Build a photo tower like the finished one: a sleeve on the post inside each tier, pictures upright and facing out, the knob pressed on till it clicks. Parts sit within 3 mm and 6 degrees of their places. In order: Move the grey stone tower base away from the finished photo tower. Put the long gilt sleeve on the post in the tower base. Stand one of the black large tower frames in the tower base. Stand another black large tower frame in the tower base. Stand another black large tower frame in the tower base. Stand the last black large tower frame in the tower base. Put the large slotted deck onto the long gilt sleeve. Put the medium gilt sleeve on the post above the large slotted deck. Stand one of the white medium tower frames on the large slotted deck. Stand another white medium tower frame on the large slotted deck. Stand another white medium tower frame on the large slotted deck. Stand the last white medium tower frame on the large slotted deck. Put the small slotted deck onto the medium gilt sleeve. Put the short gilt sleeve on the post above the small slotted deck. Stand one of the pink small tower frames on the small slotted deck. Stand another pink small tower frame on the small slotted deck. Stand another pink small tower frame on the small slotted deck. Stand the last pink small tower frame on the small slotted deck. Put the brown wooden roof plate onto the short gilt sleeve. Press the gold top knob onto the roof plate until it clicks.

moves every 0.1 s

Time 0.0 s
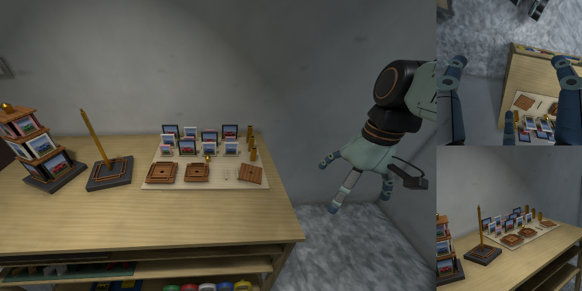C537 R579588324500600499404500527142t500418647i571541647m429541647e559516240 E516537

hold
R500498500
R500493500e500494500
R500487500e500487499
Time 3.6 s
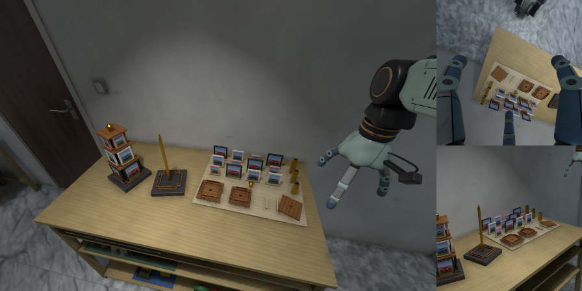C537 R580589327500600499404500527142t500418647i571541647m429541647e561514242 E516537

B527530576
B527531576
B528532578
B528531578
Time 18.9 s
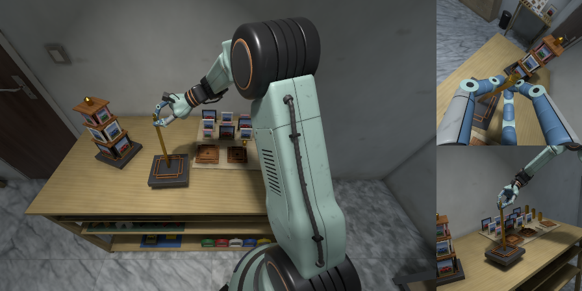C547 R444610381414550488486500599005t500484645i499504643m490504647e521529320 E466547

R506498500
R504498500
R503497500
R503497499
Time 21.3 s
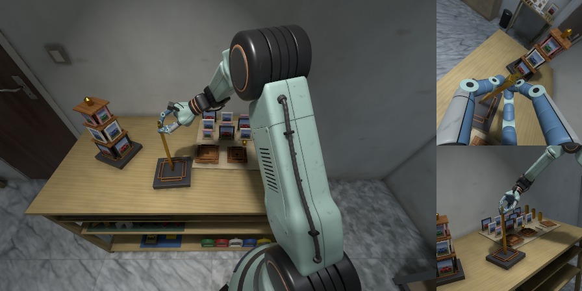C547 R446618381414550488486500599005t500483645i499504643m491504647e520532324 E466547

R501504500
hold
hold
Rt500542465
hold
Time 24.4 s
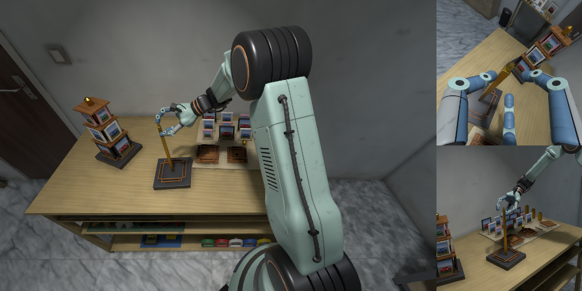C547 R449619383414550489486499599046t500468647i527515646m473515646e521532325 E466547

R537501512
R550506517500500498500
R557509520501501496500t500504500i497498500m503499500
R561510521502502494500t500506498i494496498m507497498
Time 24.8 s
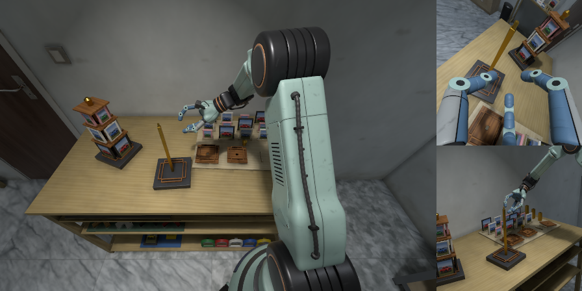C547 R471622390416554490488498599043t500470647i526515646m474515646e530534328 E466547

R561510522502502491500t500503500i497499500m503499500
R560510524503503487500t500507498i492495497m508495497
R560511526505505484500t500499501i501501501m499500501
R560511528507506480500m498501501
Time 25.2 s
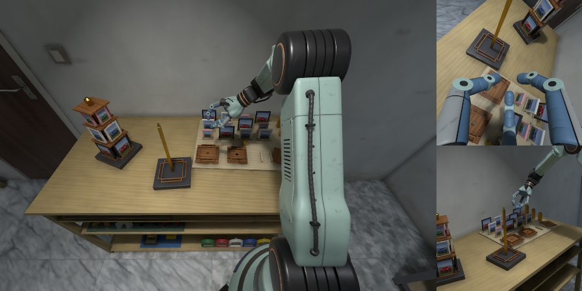C547 R498627401428569498493494600033t500475646i521512645m479512645e539535330 E466547

R558510530508507478500t500497501m496502502
R557509532509509476500
R556509534510510474500
R554509535511510474500
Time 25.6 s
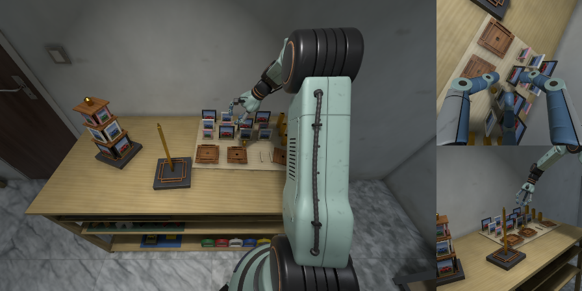C547 R521632414453587514500484599038t500473646i523514646m476514647e543534330 E466547

R552510536511509475500
R553511537511509477500
R552511537510508481500
R553511538509506485500
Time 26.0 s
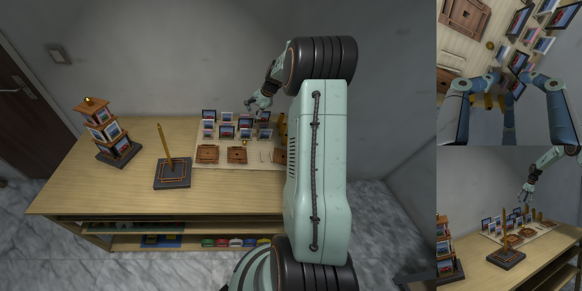C547 R548637432488594533504467594039t500473646i524514646m476514647e545538334 E466547

R554512538507505488500
R554513537506504491500
R554513536505503493500
R555515536
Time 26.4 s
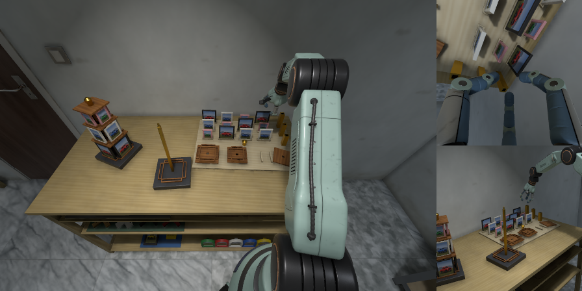C547 R573643449501592540505460592039t500473646i524514646m476514647e553551343 E466547

R554517535502501498500
R545519530
R536520524501500499500
R524521516
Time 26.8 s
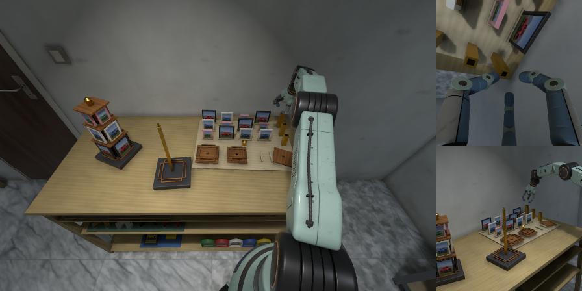C547 R591651460502592540505460592039t500473646i524514646m476514647e565576352 E466547

R513520509
R504513504
R501506502
R500502501
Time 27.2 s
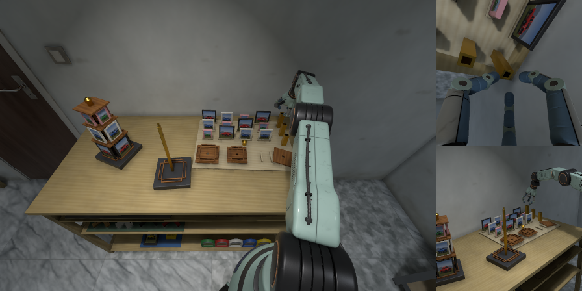C547 R593656462502591540505460591039t500473646i524514646m476514647e567586354 E466547

hold
hold
hold
R500505498499499500500
R501511497
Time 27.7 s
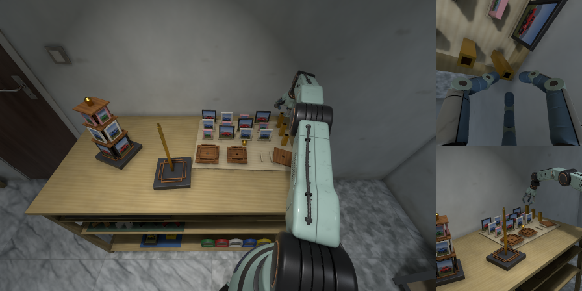C547 R593657461502592540504460592039t500473646i524514646m476514647e567587354 E466547

R501517498499499500500
R500522499t500505500i496498500m504498500
R500521500
R500514500i496498500m504497500
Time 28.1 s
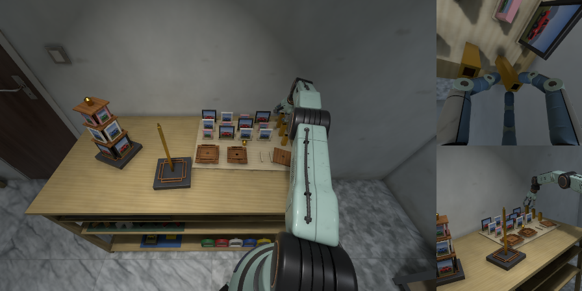C547 R594665461501592539503461592033t500476646i521513646m479512647e568591354 E466547

R500507500t500505500i496498500m504497500
Rt500505500i496498500m504497500
Ri496498500m505498500
Rt500505500i501500500m501500500
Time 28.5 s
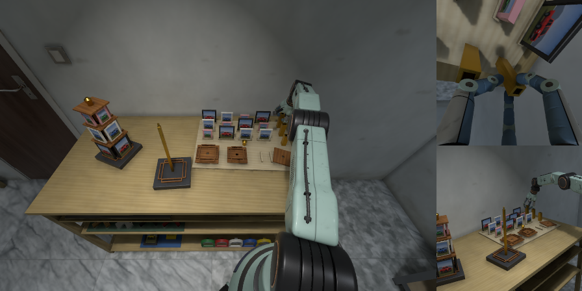C547 R594667461501592539503461592025t500482646i519511647m481510647e568592354 E466547

Rt500505500
Rt500505500m500501499
Rt500505500
Rt500505500
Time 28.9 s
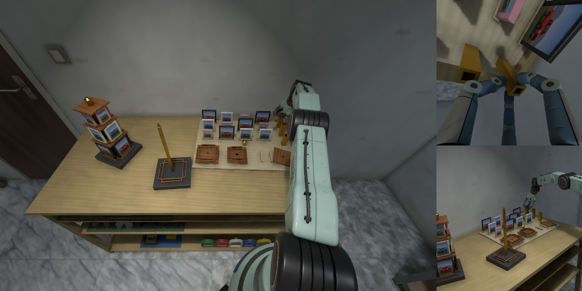C547 R594667461501592539503461592022t500487647i520511647m481510647e568592354 E466547

Rt500505500
R500499500t500505500
R500495500t500505500
R500489500t500502499i497499499m503499499
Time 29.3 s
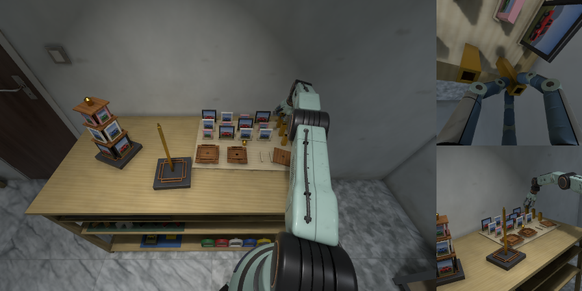C547 R594666461501592539503461592019t500493647i520511647m481511647e568592354 E466547

R500483500t500505496i490495496m509495496
R500480499t500508494i485492493m515492493
R500485499t500510494i484491492m515491492
R500494500
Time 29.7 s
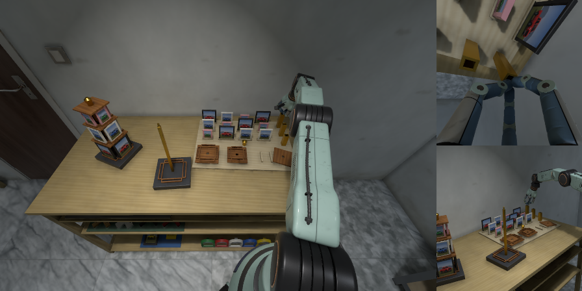C547 R594659461501592539503461592000t500499643i510506642m491506643e568587354 E466547

R500498501t500497504i503502504m497501504
Ri503501504m497501504
Rm498500503
Ri498499501m502499501
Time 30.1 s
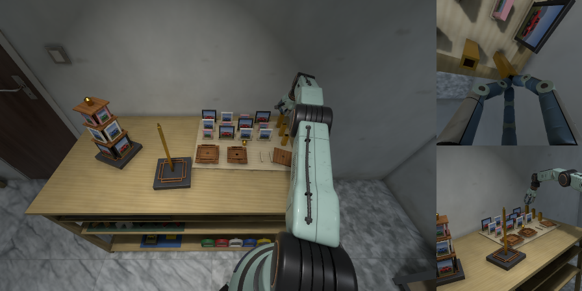C547 R594658461501592539503461592006t500496646i512507646m488507646e568587354 E466547

Ri497498500m504498500
Ri496498500m504498500
Ri496498500m505498500
Ri496498500m505497500
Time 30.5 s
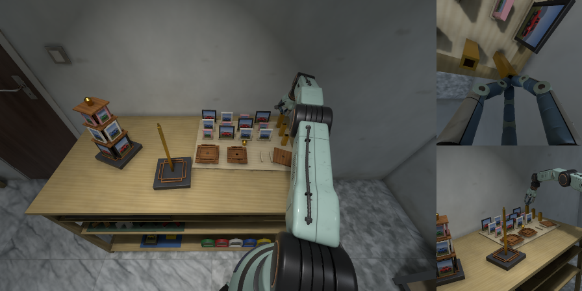C547 R594658461501592539503461592002t500495647i510506647m490505647e568587354 E466547

Ri495497500m505497500
Ri495497500m505497499
Rt500503498i497498498m505498497
Rt500506497i494497496m507496495
Rm507496496
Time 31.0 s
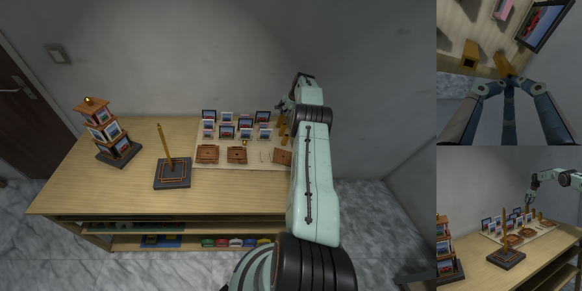C547 R594658461501592539503461592000t500495647i507505647m493504648e568587354 E466547

Rt500505498
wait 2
Rt500503498i496497498m506497497
Rt500495499i502501499m499501498
Rt500484500i512507500m488507499
Rt500478500i516510500m483510500
Rt500482500m484509500
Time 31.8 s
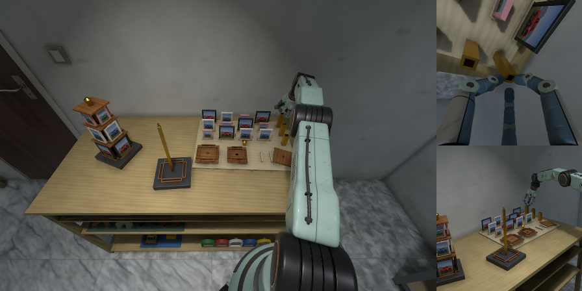C547 R594658461501592539503461592020t500481647i515509647m485509646e568587354 E466547

hold
Rt500498500i504502500m497502500
hold
R500501500
R500505500500501500500
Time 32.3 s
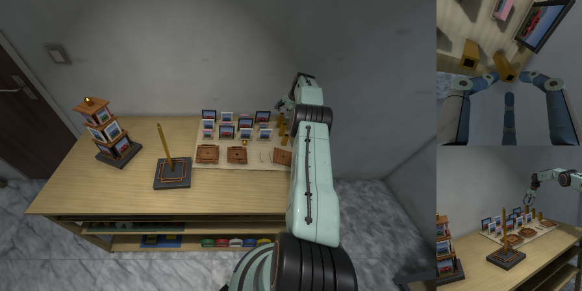C547 R594658461501592539503461592039t500473647i524514647m476514647e568587354 E466547

R500510500500502500500
R500516500500502500500
R500518499
R500516500
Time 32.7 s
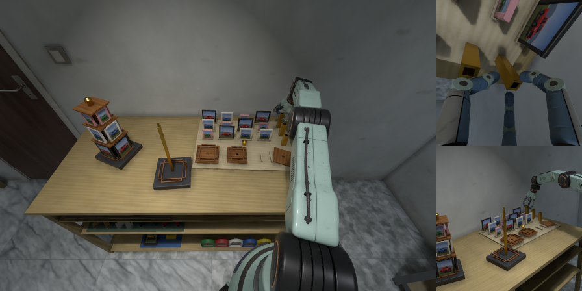C547 R594665460502592539506461592039t500473647i524514647m476514647e567590354 E466547

R500511500
hold
Rt500499500
R500502500t500498500
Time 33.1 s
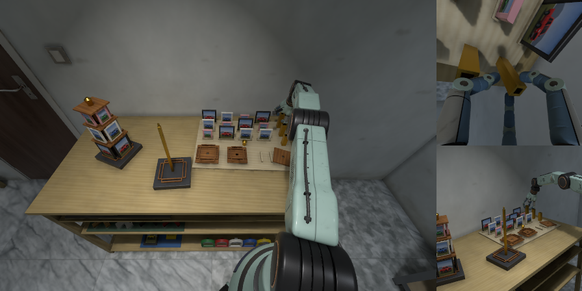C547 R594667461502592539505461592038t500474647i524514647m476514647e568592355 E466547

hold
Rt500504500i495497500m505497500
hold
Rm505497500
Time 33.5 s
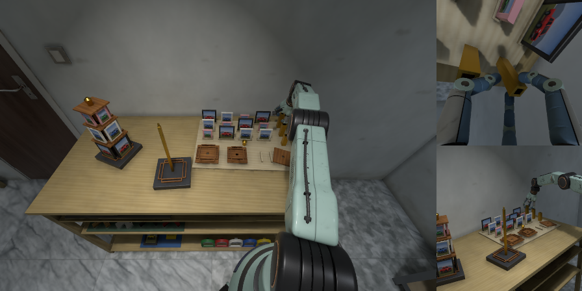C547 R594667460502592539505461592032t500477646i521513647m479512647e568592355 E466547

Rt500504501i495497500m505497500
Rt500504501i495497500m505497500
Rt500505500i499499499m501499499
Rt500506500i500500499m500500499
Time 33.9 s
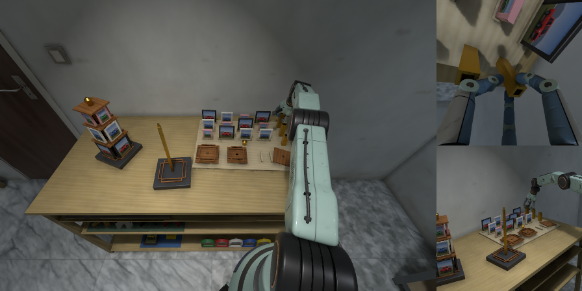C547 R594667461502592539505461592024t500482647i519510648m482510648e568592355 E466547

Rt500506500
Rt500505500
Rt500506500
Rt500506500
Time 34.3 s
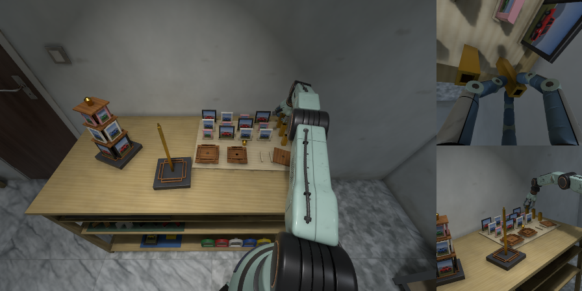C547 R594667461502592539506461592021t500489647i520511647m481510647e568592354 E466547

Rt500506500
Rt500503499i498499499m502499499
Rt500506496i490495496m510495496
Rt500511493i482490491m518490491
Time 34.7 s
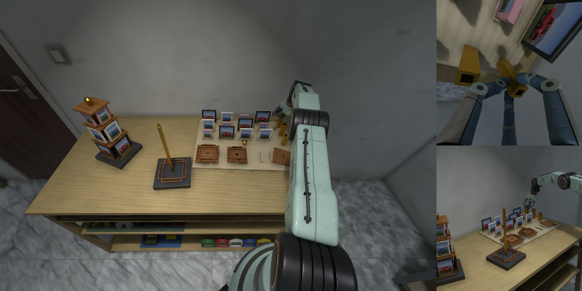C547 R594667461502592539505461592016t500494646i519510646m482510646e568592354 E466547

Rt500513491i478488488m521489488
Ri479490488
Rt500511493i480491489
hold
Ri480491489m520491489
hold
R500499500
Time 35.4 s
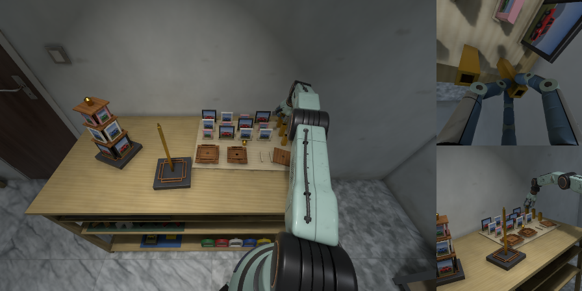C547 R594667461502592539505461592012t500496644i518509646m483508646e568592354 E466547

R500497500
R500493500
R500488500
R500485500t500510495i479492489m521492489
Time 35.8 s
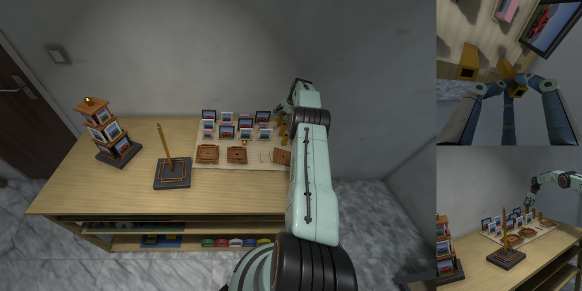C547 R594665461502592539505461592012t500496644i518509646m483508646e567590354 E466547

R500484500
R500486500
R500491500
R500496500
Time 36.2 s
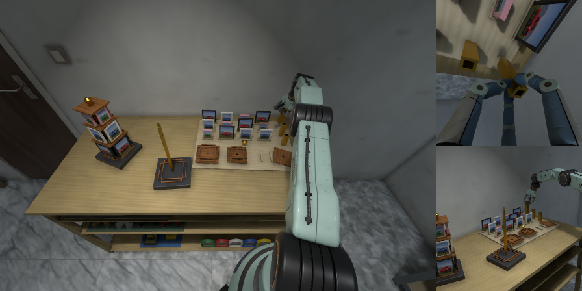C547 R594659461502592539505461592013t500496645i518509646m483508646e567587354 E466547

R500498500
hold
hold
R498493499i478492488m522492488
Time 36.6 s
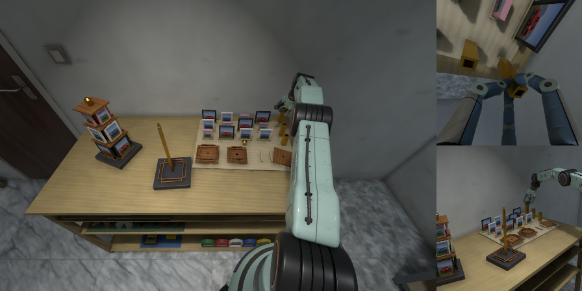C547 R594658460502592539506461592013t500496645i518509646m483508646e567586354 E466547

R494485497
R483479491
R470476485499498500500
R459473478498496499500
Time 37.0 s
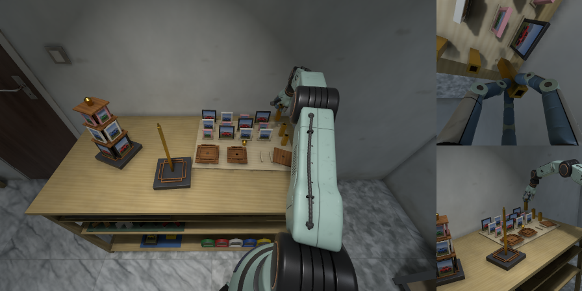C547 R584649456502592539504461592013t500496645i517509646m483509646e563571351 E466547

R451472474498494499500
R448473472497491499500
R447475471496488499500
R447476472496485498500t500509495i477493488m522493488
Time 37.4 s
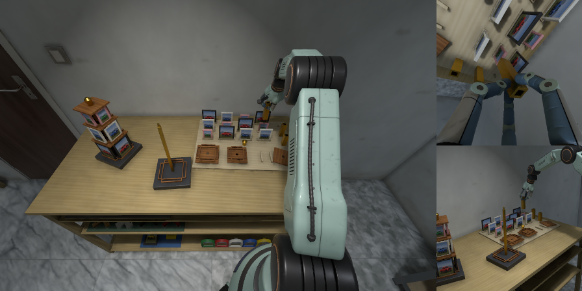C547 R562637443498593536489464593013t500496645i517509646m483509646e551549342 E466547

R447476472495482498500
R448476472494479498500
R448476472494476499500
R447476472494472499500
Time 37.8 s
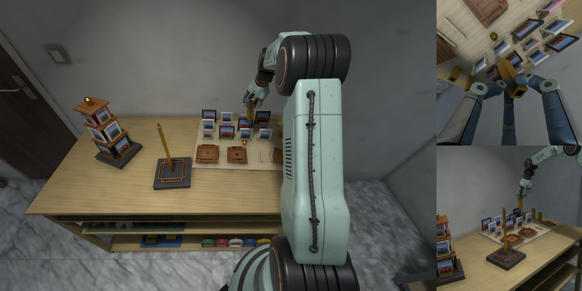C547 R538626431491596527458471586013t500496645i517509646m483509646e542537333 E466547

R448476472495469500500
R449475472496468501500
R448474472496467502500t500508496i478493488m523494488
R447474472497466502500
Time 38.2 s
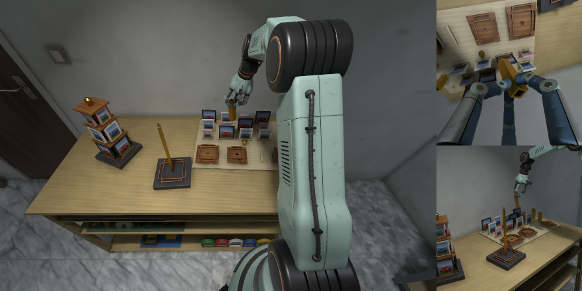C547 R516616418480597515423475558013t500496645i517509646m483509646e535530326 E466547

R447474472498467503500
R448474472499470505500
R449474473500473505500
R448473472501476505500
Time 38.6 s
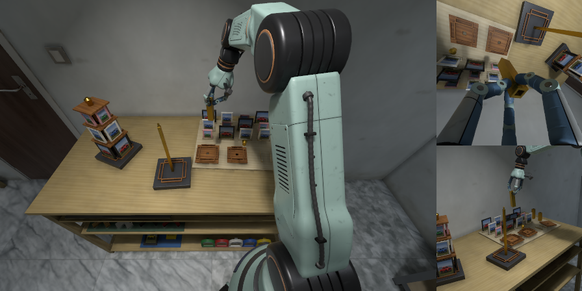C547 R493604405470595504407470521013t500496645i518510646m484509646e529526320 E466547

R448472473501480505500
R448472474500484504500
R449473474500487503500
R448474473500490503500t500506496i477493488
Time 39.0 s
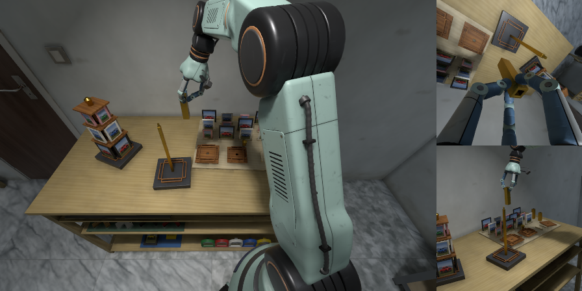C547 R470592393466594498406465499013t500496645i518510646m484509646e523524314 E466547

R450474474500492503500
R454478477500495502500
R461485480500498501500
R471494485500499501500t500506497
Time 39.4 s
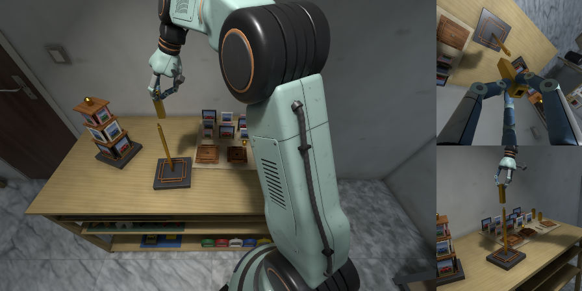C547 R451584383464593496407464493013t500496645i518510646m484509646e517523310 E466547

R479499489m523494487
R487502494i477493487
R495502498
R499501499
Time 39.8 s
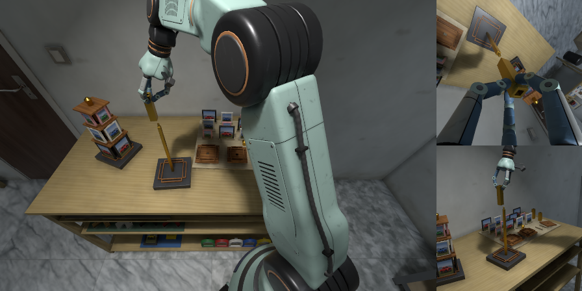C547 R446584380464593496407463492013t500495645i517509646m484509646e515523309 E466547

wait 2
Rt500505497
R501500500i476494487
R505502497
R508505494500501499500
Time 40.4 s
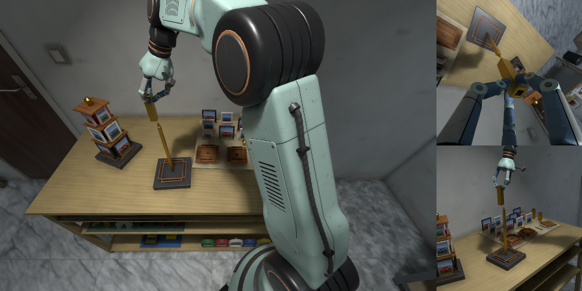C547 R447585380463593496407463493013t500495645i517510646m484509646e515522308 E466547

R508509495
R505511497
R502513499t500505498
R500513500
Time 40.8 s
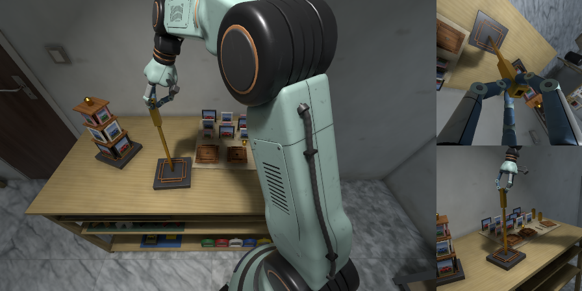C547 R450589378464593496407464493013t500495645i517510646m484509646e517521306 E466547

R500512500m524494487
R500510500
hold
hold
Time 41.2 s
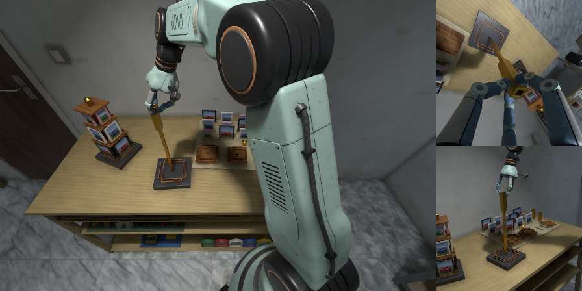C547 R450594378464593496407464493013t500495645i517510646m484509646e516522307 E466547

hold
R499500500t500504498
hold
R499500500
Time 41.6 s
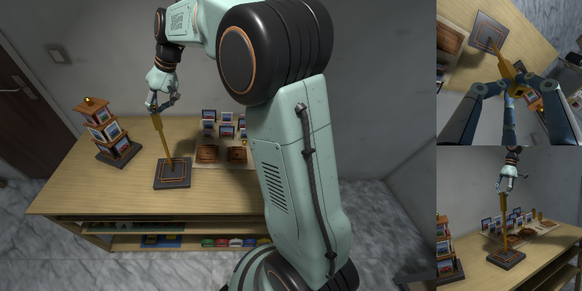C547 R449594378464593496407464493013t500495645i517510646m484509646e516522307 E466547

R499500500
hold
hold
R500505501500501500500
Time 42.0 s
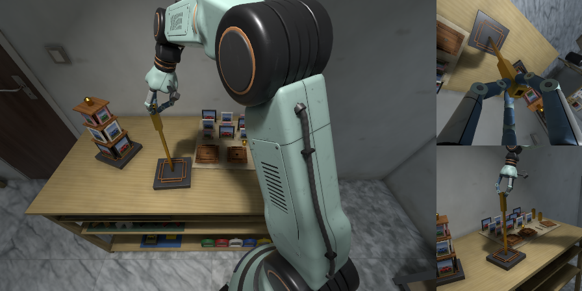C547 R449594378464593496407464493013t500495645i517510646m484509646e516522307 E466547

R499513501
R499525501
R500535500500500501500
R501545501500500504500
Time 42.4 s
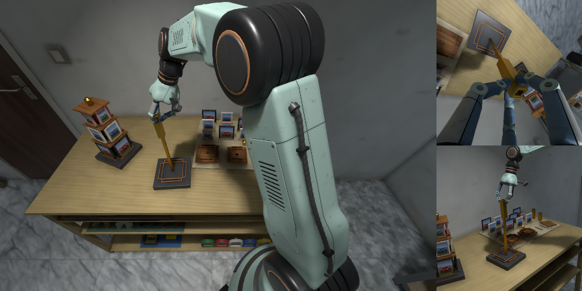C547 R449606378463593496407463494013t500495645i518509646m484509646e515523309 E466547

R501554501500500506500
R500558502500500506500m525494486
R499557502500501504500m524494487
R499556502i475495487
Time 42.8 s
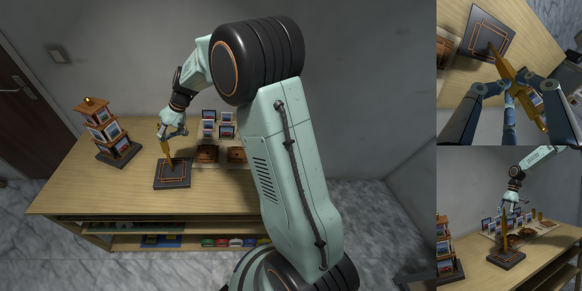C547 R449630378457590496410456494013t500495645i518509646m484509645e513527315 E466547

R499557502
R499554502500500500500
R499549502
R499541502
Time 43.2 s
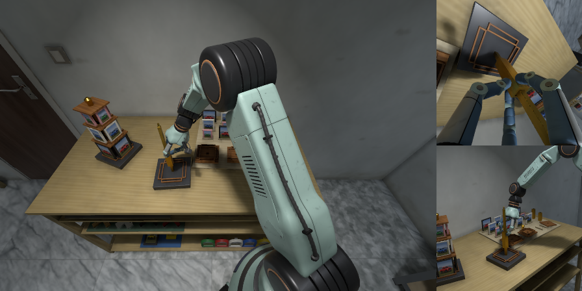C547 R449653378457590495410456494013t500495645i518509646m484510645e508537324 E466547

R498531502
R498523502
R499518502
R499513502
